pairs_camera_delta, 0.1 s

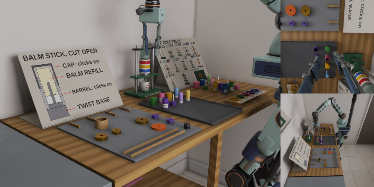R 48 -190 1400, -2 97 26, -89 -13 43, 40. Base. Camera 441, 1 -97 -26

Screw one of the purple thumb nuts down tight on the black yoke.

position x=+4 y=+43 z=-31 rotation rx=-0.2 ry=-3.4 rz=-0.9 | base forward=+0 left=+0 turn_left=+0.0
